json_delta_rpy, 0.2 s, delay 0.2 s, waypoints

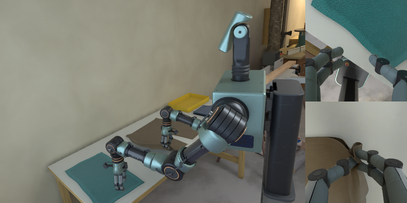R 504 -257 80, 2 9 -100, 24 97 10, 0, tips 0 -7 143, 12 7 144, -12 7 144. L 593 155 88, 0 0 -100, 27 -96 0, 43, tips 0 31 145, 12 -29 146, -12 -29 146. Base. Camera -13 905 876, 42 -83 -35, -90 -42 -10

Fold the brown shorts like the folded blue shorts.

{"right": {"position": {"x": -12.3, "y": -46.9, "z": 17.4}, "rotation": {"roll": 5.5, "pitch": -0.9, "yaw": 2.3}, "thumb": {"thumb_x": 0.0, "thumb_y": 25.1, "thumb_z": -15.9}, "index": {"index_x": 0.0, "index_y": -21.0, "index_z": -10.6}, "middle": {"middle_x": 0.0, "middle_y": -18.6, "middle_z": -9.1}}, "left": {"position": {"x": 0.2, "y": 0.5, "z": 0.6}, "rotation": {"roll": 0.2, "pitch": -0.1, "yaw": -0.7}, "grip": 0.35, "thumb": {"thumb_x": 0.0, "thumb_y": 0.1, "thumb_z": -0.2}, "index": {"index_x": 0.0, "index_y": -0.6, "index_z": 0.7}, "middle": {"middle_x": 0.0, "middle_y": -0.6, "middle_z": 0.7}}, "base": {"forward": -0.4, "left": 0.6, "turn_left": 0.0}}
